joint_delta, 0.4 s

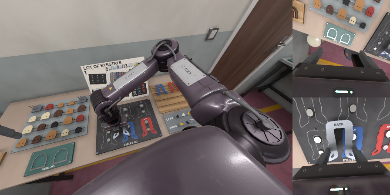R joints 93 14 -110 108 -71 -3 19, 367 -10 59, 0 -1 -100, -28 -96 1, 67. L joints -22 131 22 108 -72 33 129, 446 363 274, 0 0 -100, 0 -100 0, 110. Torso joints 798. Base. Head -31 53. Camera 119 -37 633, 51 -32 -80, -52 -85 0

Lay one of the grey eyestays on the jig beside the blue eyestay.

R468355508361502515514488 L498500501502502498503500 T502 B500500500
